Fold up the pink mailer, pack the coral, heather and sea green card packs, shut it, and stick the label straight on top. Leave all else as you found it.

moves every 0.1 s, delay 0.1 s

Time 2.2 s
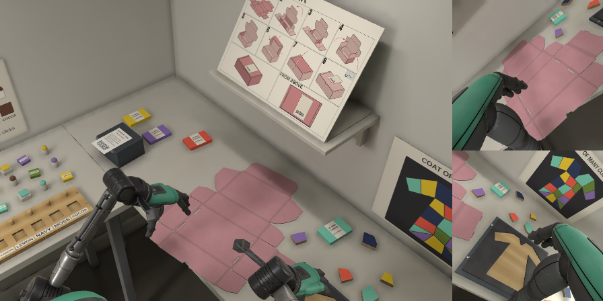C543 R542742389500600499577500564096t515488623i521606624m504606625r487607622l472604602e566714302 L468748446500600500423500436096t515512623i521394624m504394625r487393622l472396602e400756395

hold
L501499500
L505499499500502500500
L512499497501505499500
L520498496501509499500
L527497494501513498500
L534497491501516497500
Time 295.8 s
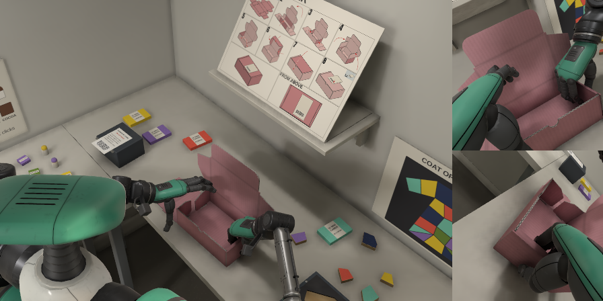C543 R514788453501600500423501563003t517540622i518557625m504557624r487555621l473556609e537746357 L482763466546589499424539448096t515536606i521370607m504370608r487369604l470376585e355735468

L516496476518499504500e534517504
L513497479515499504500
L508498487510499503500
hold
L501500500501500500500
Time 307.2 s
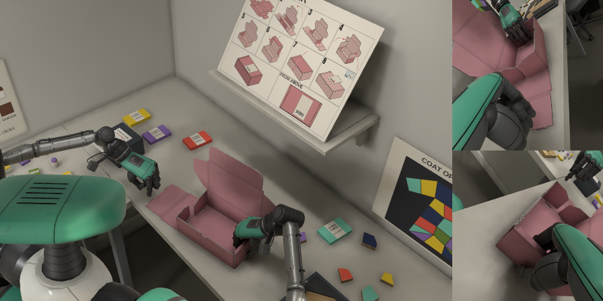C543 R519789452501600499411501546005t517539623i521560626m504558625r487555622l473556609e537745362 L445780500516598493410518539000t521456582i517450625m506456574r490460566l478461560e350721469

Lt495550531i499458498
Lt497543512
Li500485496
Lt499511498i500492497
hold
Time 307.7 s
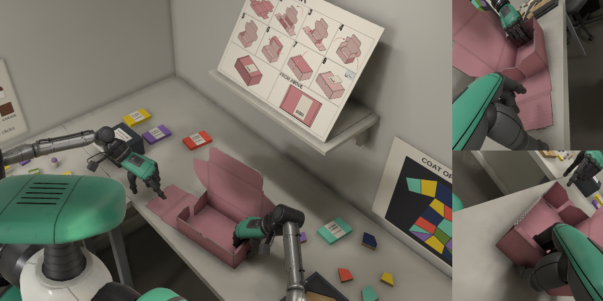C543 R519789452501600499411501546005t517539623i521560626m504558625r487555622l473556609e537745362 L445780500516598493410518539064t516506624i515399625m506456574r490460566l478461560e350721469

Li500496499
Rt500517493i500488495m500496498l500499500 L501500500t500490501i500505500
Rt503530484i499480491m501492496r500497499 L502501501t500485501i500511501
Rt504537477i498475489m501490495r501495498l500498499 L503502502t500485497i500513499
Rm501490495 L503502502t500488491i500512491
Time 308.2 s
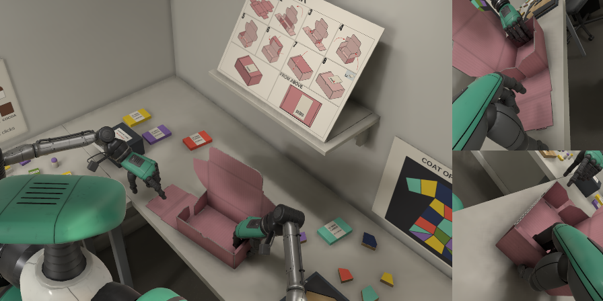C543 R519789452501600499411501546004t517540622i522560626m504557625r487555621l473555609e537745362 L446780500516598493410518539057t515502624i515404625m506456574r490460566l478461560e350721470

Rt504536477m501489495 L502502502t501487483i500512484
R501501499500499499500i497474488 L502502502i501510485
R501501499500498499500m500489495 L502502502t501490491i502509491
R501502499500497499500 L502502502500499500500t499495499i500504500m500500499r500500499l501500499e503497502
R501503500500498500500 L502503502t500500499i500499499m500501500l501500500
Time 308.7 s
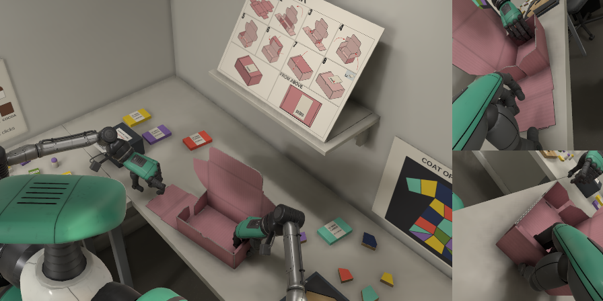C543 R519789452501600499411502545003t517541622i521560626m504557625r488554621l473554608e537745362 L447781501516598493410517539028t516483607i516424608m506456574r490460566l478461560e352722470

R501504500 L502503502t500498499i500502499
R501505500 L502506501t501492497i502511495m500500499r500500499l500500499
R501507500 L501507501t500500499i500502500m500499500r500500501l500499500
R501508500 L500508501t500498500i500502500r500499500l500499500
R501509500499500499500 L500509501t500502501i499496502m500500501r500500501l500500501
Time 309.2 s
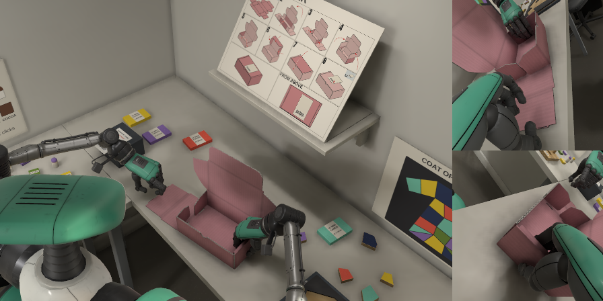C543 R519789452501600500410501543002t517541622i520560626m503557625r488554621l473554608e537745362 L448784502516598493409518538018t517477605i517431606m506456574r490460565l479461559e353722471

R501510500 L501510501
L501512501
Rt504534480 L501515501
L501519501
L501520501
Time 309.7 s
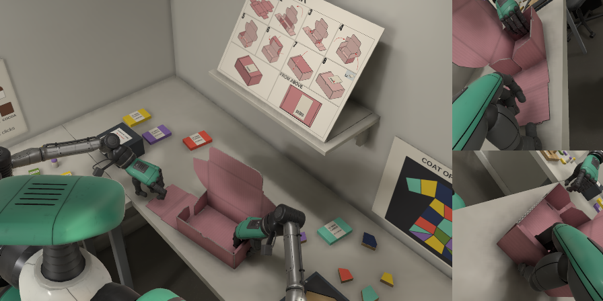C543 R519789452501600500410501543002t517541622i520560626m503557625r488554621l473554608e537745363 L448789502516598493409518538021t517478606i517427608m506456575r490460566l478461560e354724471

L500517501
L500511501
hold
Lt500502502
hold
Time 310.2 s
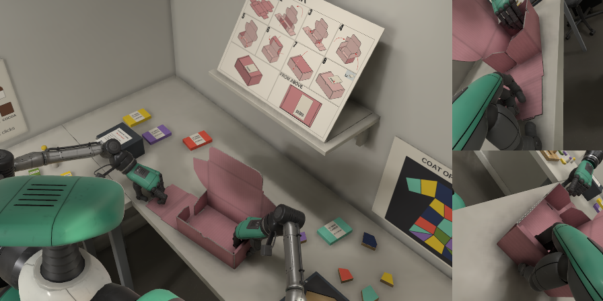C543 R519789452501600500410501543002t517541622i520560626m503557625r488554621l473554608e537745363 L448794502516599494409517538021t517478605i517427608m506456575r490460566l478461560e355726471

hold
L503505502499502499500t500503503
L505502504499504499500
L508501502499504499500
L509502499
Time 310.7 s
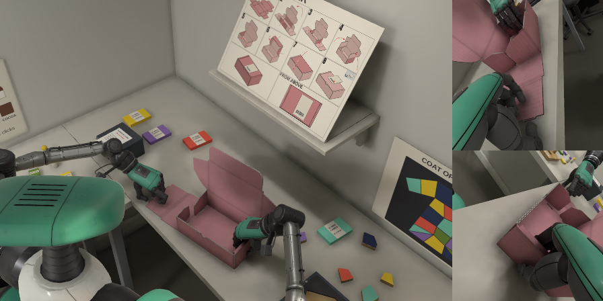C543 R519789452501600500410501543002t517541622i520560626m503557625r488554621l473554608e537745363 L448793502515599494410516540022t518479606i517427608m506456575r490460566l478461560e357726472

L510503495t498501502
L510503494
L509504494
L508504495
L507505496t501497500
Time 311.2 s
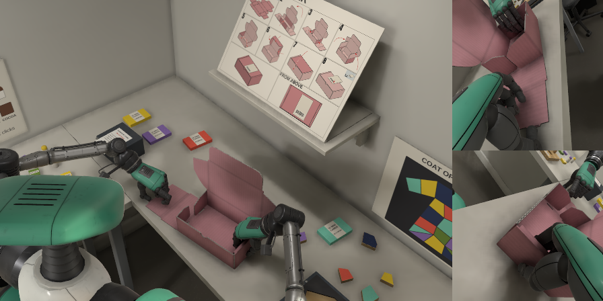C543 R519789452501600500410501543002t517541622i520559626m503556624r488553621l473554608e537745363 L451793501515599494410516541026t515483608i517427608m506456575r490460566l478461560e358726472

Lt501495499
Lt501494499
Lt502492498
hold
Lt502491498
Lt502490497
L506500497t503489497
L505494497t503489497
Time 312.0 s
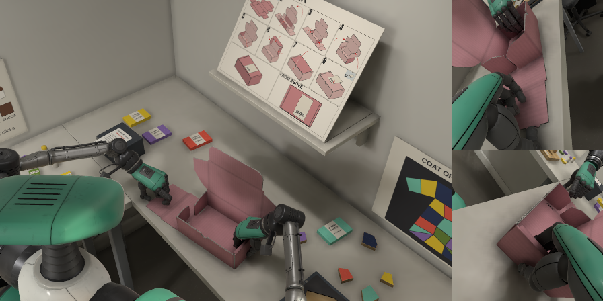C543 R519789452501600500410501543002t517541622i520559626m503556624r488553621l473554608e537745363 L451793501515599494411516542025t515482607i517427608m506456575r490460566l478461560e358726472

L506487497t503489497
L507483496
L509482494498501498500t503490497e499492501
L511482492497501497500
L513481491496500493500
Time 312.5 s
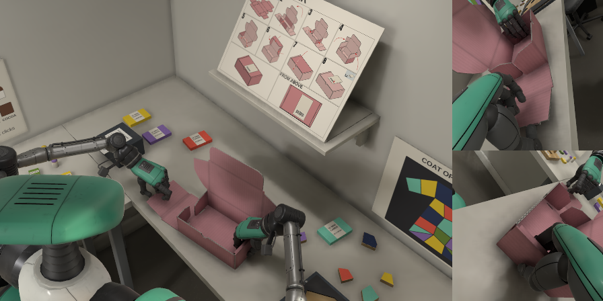C543 R519789452501600500410501543002t517541622i520559626m503556624r488553621l473554608e537744363 L452786500517598493411518542024t517481606i517427608m506456575r490460566l478461560e357724472

L514482489495500490500
L514486489494500488500t502492499
L512492491494500489500
L505497496496500492500t501495501
L498499502498499496500t500498502
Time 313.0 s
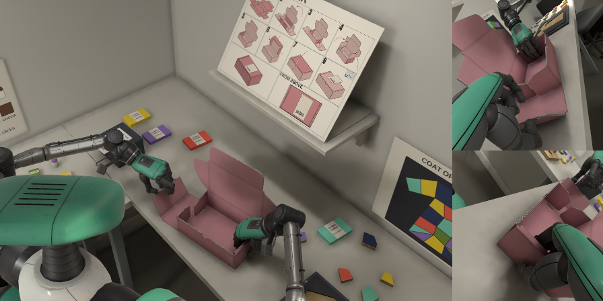C543 R519789452501600500410501543002t517541622i520559626m503556624r488553621l473554608e537744363 L457778496533593485416537540016t518473604i517427608m506456575r490460566l478461560e355725471

L488498510498498496500t500501503
L480496517497498494500t500502502
L478496522495497490500t499505501
L481499523494495486500t499505500
L485501523493494484500
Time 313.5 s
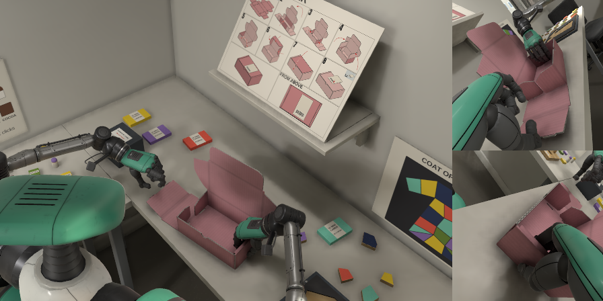C543 R519789452501600500410501543002t517541622i520559626m503556624r488553621l473554608e537744363 L450776502544588481419548535019t518476607i516427608m506456575r490460566l478461560e352726469

L487502522494494484500
L492502515496496489500e502515496
L496502507e501509498
L500501502499500499500
hold
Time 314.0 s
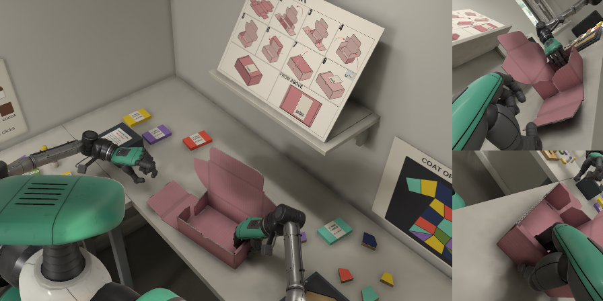C543 R519789452501600500410501543002t517541622i520559626m503556624r488553621l473554608e537744363 L446776509561577479428564525021t517478607i516427608m506456575r490460566l478461560e351732467

hold
hold
hold
L501502502
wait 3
Li500499501
Lt500504506i500494508m500500508r500501502
Lt501514515i501482516m499491529r500502518l501502510
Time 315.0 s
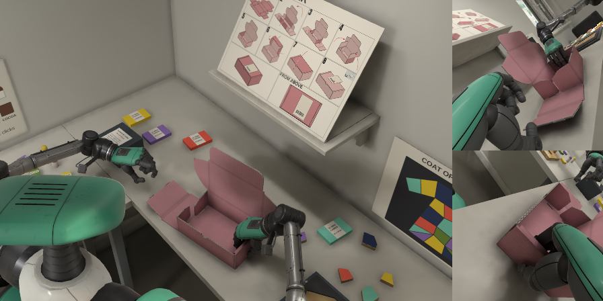C543 R519789452501600500410501543002t517541622i520559626m503556624r488553621l473554608e537744363 L446776510561576479428564525022t517478607i516427608m506456575r490460566l478461560e352732467

Lt499525516i502473514m498463546r497480546l500495533
Lt499527509i504479507m498441539r497448551l496466546
Lt499519502m499456520r497435532l491438531
Lt499509499i503495499m500475502r500460510l493447510
Lm500489499r501482499l498469494
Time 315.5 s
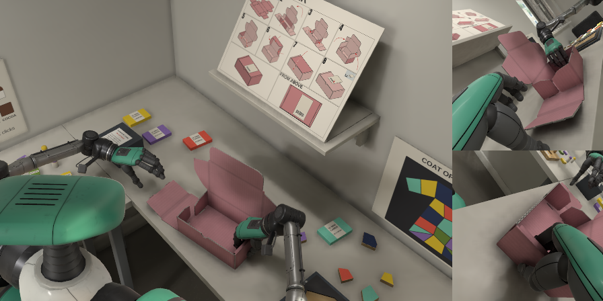C543 R519789452501600500410501543002t517541622i520559626m503556624r488553621l473554608e537744363 L446776510561576479428564525092t516509624i520398625m504405626r487415623l474429609e352732467

Lr501491498l501489495
Lt499498501i500501501m500501500r500496498l501497498
L506506498499501499500t499490501i500510501m500509500r500505499l500505502
L513513494498502496500t500484501i500516501m500512500r500512500l500510504e510516499
L519516489498505494500t500487501i500511500m500512500r500513500l499505502e517523499
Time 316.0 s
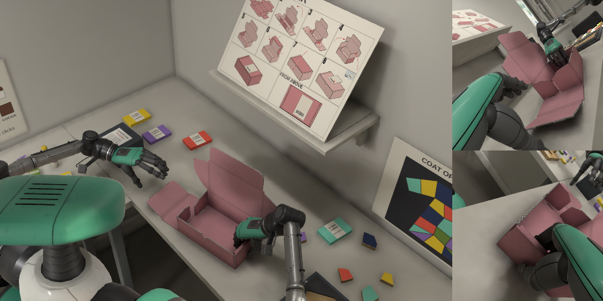C543 R519789452501600500410501543002t517541622i520559626m503556624r488553621l473554608e537744363 L447776509561576478428565525096t515509624i521398625m504399625r488397621l473402606e352732467

L519514487498507495500t500493500i500503500m500505500r500505500l499501501e520523499
L521508485498510496500i500502500m500503500r500504500e523520499
L522505483498511496500t500504499i500501500e526520500
L523502483498512497500t500494501i500509500m500505500e528519500
L523499484498511497500t500500499i499500500m501500500e528515500
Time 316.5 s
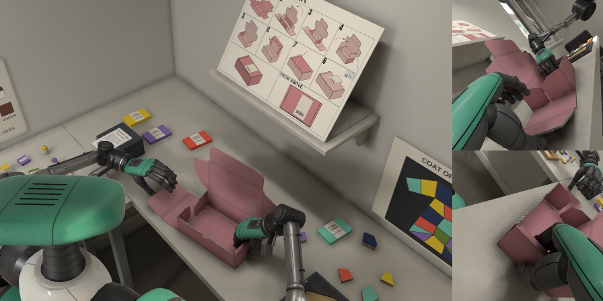C543 R519789452501600500410501543002t517541622i520559626m503556624r488553621l473554608e537745363 L457781502564570467438572532072t515497625i521410625m504410625r488410621l472409609e363743467

L521492488497510497500t501486499i500505500m500503499r500505500l500504501e527511501
L516483493497509496500t501475497i500510499m500505499e524505503
L513477495497508495500t500503500i500497500m500499500r500499500l500499500e519503502
L512473494496506495500t499511500i500493500l500496499e514503501
L513474492495505495500t499517500l500497499
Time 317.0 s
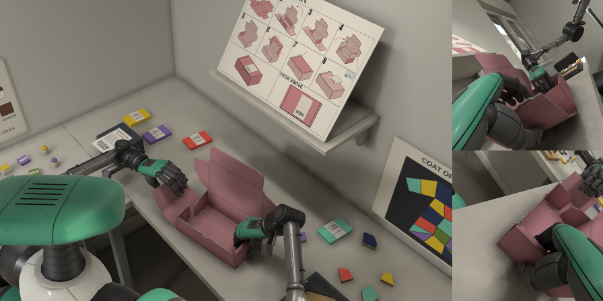C543 R519789452501600500410501543002t518541622i520559626m503556624r488553621l473554608e537744363 L466773495561563453450578539058t516488625i521415626m504413625r488413622l472410609e376748467

L515476489495505495500t499509499
L518479488496504495500e512507497
L520483485496503495500t499499500
L521488484496503495500t499497500
L522493484496503496500t499496500
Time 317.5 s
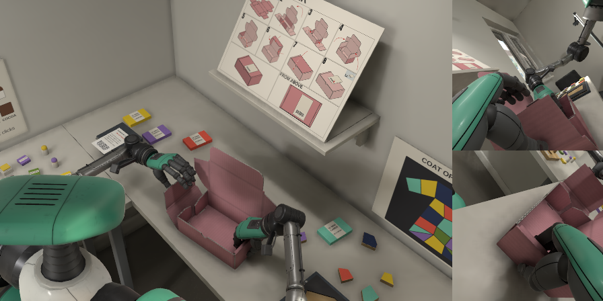C543 R519789452501600500410501543002t517541622i520559626m503556624r488553621l473554608e537745363 L473763489562555445459583537076t516502624i521411625m504411625r488411621l472408608e381751466

L521497486497502497500t499495500
L517500489t499496500
L514503490500500500500t499496500
L514505490501500502500
L515506489502500503500t499496501
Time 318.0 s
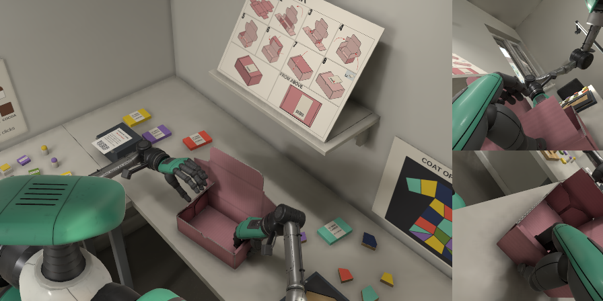C543 R519789452501600500410501543002t518541622i520559626m503556624r488553621l473554608e537745363 L481760482563551441463586535072t515498624i521411625m504411625r488411621l472408608e385753465

L515507489503500503500t499496501
L510506493502500502500
L505504498
Lt500504500
L501503501
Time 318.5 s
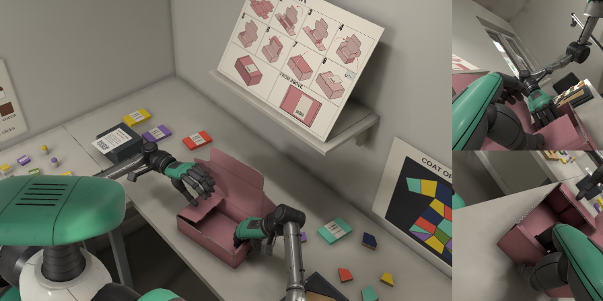C543 R519789452501600500410501543002t517540622i520559626m503556624r488553621l473554608e537745363 L486762478560556443459583539065t514491625i521411625m504411625r488411621l472408608e386753465

Lt500505500
Lt500506500
Lt500507500
Lt500507499
Lt500508499
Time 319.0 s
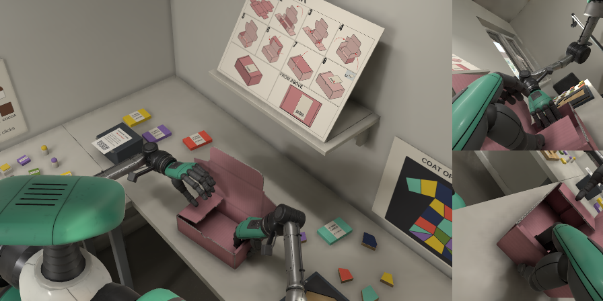C543 R519789452501600500410501543002t517541622i520559626m503556624r488553621l473554608e537745363 L486762478560556443460583539066t515492625i521411625m504411625r488411621l472408608e386753465

Lt500502499i500503500m500503500r500504500l500506501
L499503503t500495500i500509500m500509500r500509500l500512501
L498503505499500499500t500489500i500512500m500512500r500512500l500514500
L498502505t501488500i500512500m500512500r500512500l500511500
L499502505498500499500t500490500i500512500m500512500r500512500l500505500
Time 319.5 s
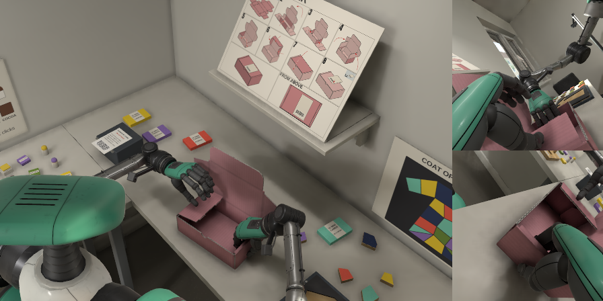C543 R519789452501600500410501543002t517540622i520559626m503556624r488553621l473554608e537745363 L485762479561555443460584538048t515485624i521421625m504421625r488421622l472422609e387753464

L499501505t500502500i500501500m499500500r500505500l500502500
L499500505499501499500t501489498i500507499m500503499r500504500l500504500
L499500504499500498500t502473492i500515496m500508498r500502500
L498501504498500498500t504460484i499524493m500514497
L497502504t504466484i499520493m500513497
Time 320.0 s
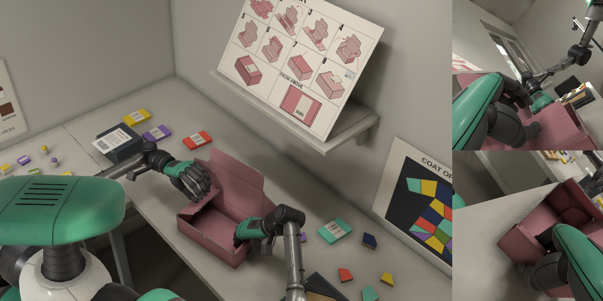C543 R519789452501600500410501543002t518541622i520559626m503556624r488553621l473554608e537745363 L485762480562553442462585537021t516468622i521434624m504430624r488430622l472428609e388753465

L497502505499500499500t497522508i500489504m500497502
L497502505499500499500t498526509i501490503
L497502504499500499500
Lt499514503
Lt499510501m500499500
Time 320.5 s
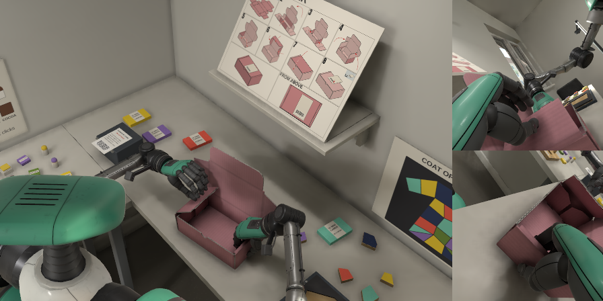C543 R519789452501600500410501543002t517541622i520559626m503556624r488553621l473554608e537745363 L483762482563550441464586535022t515470623i521433625m504433625r488431622l472429609e388754464

hold
hold
L500502502
L498505504499500499500t500504501
L494509507t500503501
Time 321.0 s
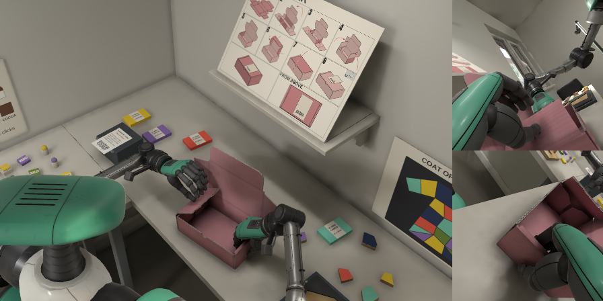C543 R519789452501600500410501543002t517541622i520559626m503556624r488553621l473554608e537745363 L482762482563550441464586535030t515477624i521432625m504432625r488431622l472429609e388754464

L493511508
L492511509499500500500t500502501
L493511507500500501500
L495512506501500502500e499496503
L498514503504500504500
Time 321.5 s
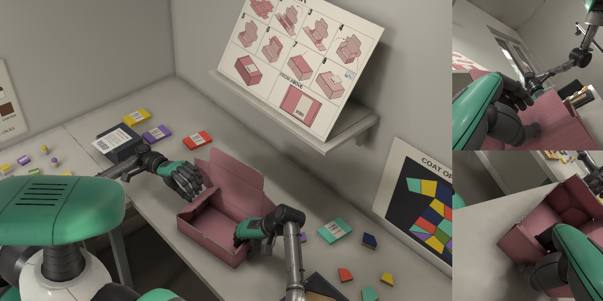C543 R519789452501600500410501543002t517540622i520559626m503556624r488553621l473554608e537745363 L479766485563549440464587534028t515475625i521432625m504432625r488431621l472429609e388754464

L501516502506500506500
L502514500505500506500t500512502
L502512500503500505500t499518503
L501510500502500504500t499523504
L501509500t499527504
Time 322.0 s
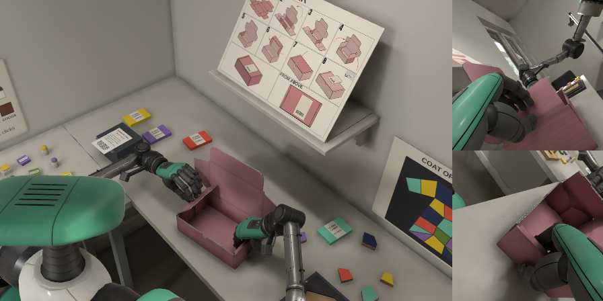C543 R519789452501600500410501543002t517541622i520559626m503556624r488553621l473554608e537745363 L478770486560557444459582540013t516460621i521432625m504431625r488431621l472429609e387752466

Lt499531505
Lt499534505
Lt499536505
L501507500503500504500t499539504
L501502501508500510500t499541503
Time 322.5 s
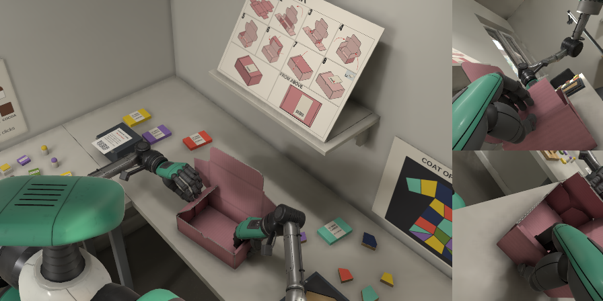C543 R519789452501600500410501543002t517541622i520559626m503556624r488553621l473554608e537745363 L478770486559558444458581540014t516461621i521432625m504432625r488431621l472429609e387751466

L502499502512500515500t499543503
L502499502514500516500t499541502
L503502501514500516500t498511502i500502500m500501500
L504504499514501516500t499489497i500506498m500503499
L506505498514501516500t500471492i499512497m500505498
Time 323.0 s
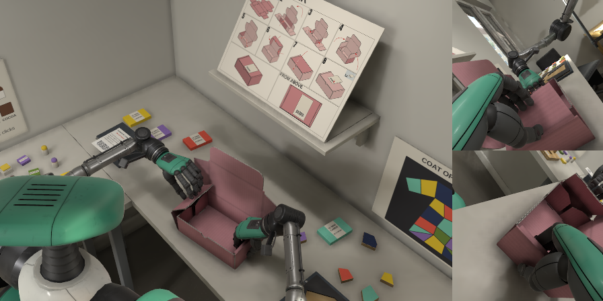C543 R519789452501600500410501543002t517540622i520559626m503556624r488553621l473554608e537745363 L477767487545579458443562554032t518480625i521433625m504433625r488431622l472429609e382745470

L507501497514501515500t502465488i499514496m500507498
L507503496514501514500t499508502i500493502m500496502e504483508
L508507495513501513500t498520506
L507511497511501512500
L506515497509502510500m500497501
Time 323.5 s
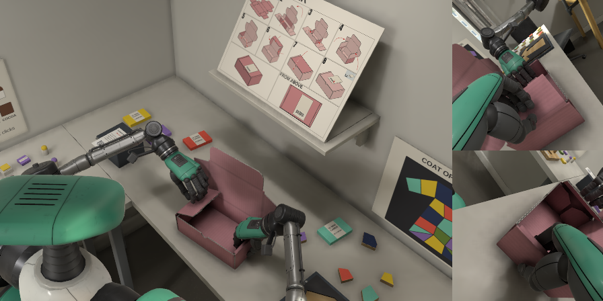C543 R519789452501600500410501543002t517541622i520559626m503556624r488553621l473554608e537744363 L479770486522595479432531567018t516467623i521435625m504433625r488431621l472429609e383738473

L504517498508502508500i500498501
L503518499506501507500
L503517499505500506500
L502514500504500504500
L502510500i501500499
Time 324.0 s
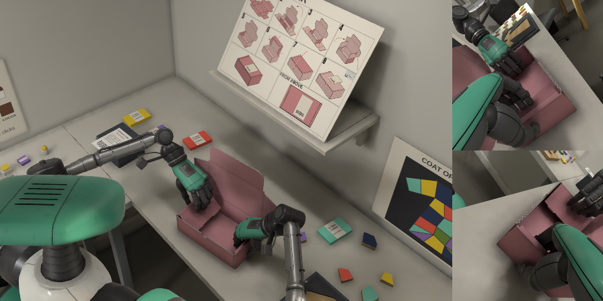C543 R519789452501600500410501543002t517541622i520559626m503556624r488553621l473554608e537744363 L480777485508599492430512571029t515475624i521431626m504430626r488431621l472429609e387737474

L501506501501500501500m500501499
hold
Lm500501500
L500501501
L500502501
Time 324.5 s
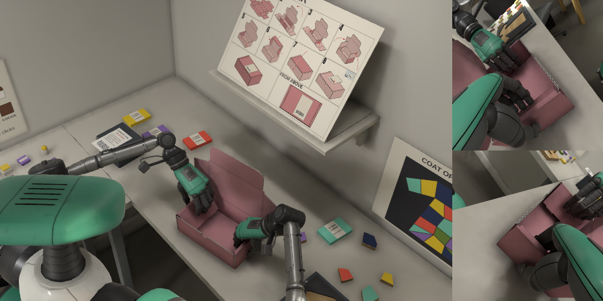C543 R519789452501600500410501543002t517541622i520559626m503556624r488553621l473554608e537744363 L481779485506600494430509571029t515475624i522431625m504431625r488431622l472429609e388737474

L500507500502500502500i499501501m500501500
L500513500504500505500
L501516499505500506500
L501515499505500506500i500502500m500501500
L501513499505500505500
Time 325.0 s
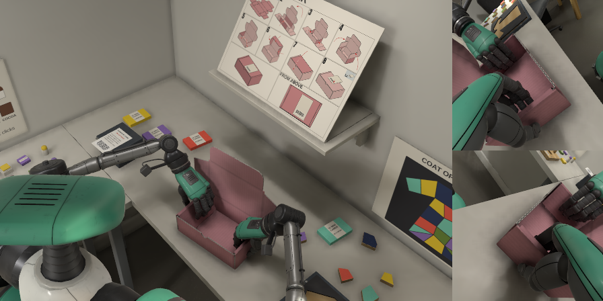C543 R519789452501600500410501543002t517541622i520559626m503556624r488553621l473554608e537744363 L480783485502600499430502571029t515475624i521430626m504431625r488431622l472429609e389737474

L501510500i500503499
L501507501502500502500
L500504501
hold
Lm500499500
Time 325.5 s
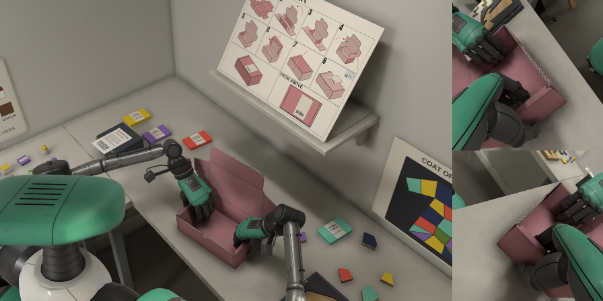C543 R519789452501600500410501543002t517541622i520559626m503556624r488553621l473554608e537744363 L481786484496600504430494571027t515475624i521432625m504432625r488431622l472429609e390738473

hold
L499501502498500498500t500496500i501500500m500505500r500505500l501505500
L498501504496500496500
L496501505494500494500t500496500m500502500r500505500l500505500
L496501505494500494500t500501500m500502499r500504500l500504500
L496501505494500494500t501485495i499509498m500507497r500502499
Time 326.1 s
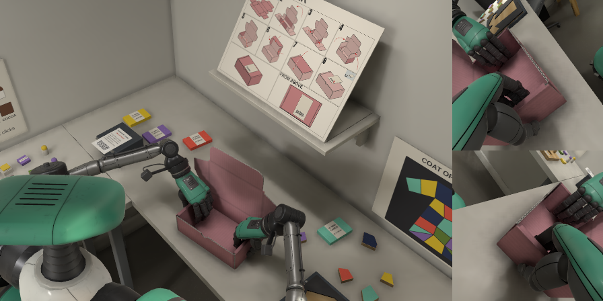C543 R519789452501600500410501543002t517541622i520559626m503556624r488553621l473554608e537744363 L480786485502600498430503571025t515471624i522430626m504432627r488435622l472435609e388739473

L496501506494500494500t503469487i499518494m500513495r500505498
L496500506494500495500t505460479i499525491m501516493r500507498
L496500505495500496500t505463481r501507498
L498500503497500497500i499523492m501515495r501507498l500501500
L501501500498500498500t505472485i498519493l500502500
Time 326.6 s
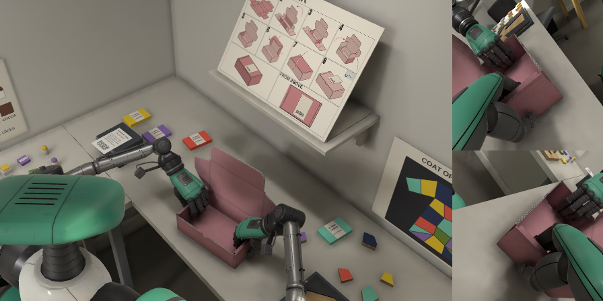C543 R519789452501600500410501543002t518540622i520559626m503556624r488553621l473554608e537744363 L478786486511599489431516571003t515458620i522439623m504440623r488440620l473437609e386741472

Lt505472484i498520492m500511496l500503500
Lt505470483i498521491m500512495l500503500
hold
hold
Lt507468482i504520492l500501500
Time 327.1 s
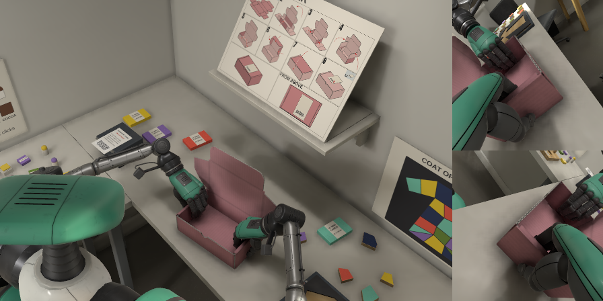C543 R519789452501600500410501543002t517541622i520559626m503556624r488553621l473554608e537744363 L478787486512599488431517570003t514459621i516441623m503442624r488441620l472441609e386742472

hold
hold
hold
hold
R500504500500503500500t501519491i500487495m501495497r500498499 L502501500502500502500
R499498500500506500500t501500500i500499500m500499500r500499500 L502502499505500505500e501494504
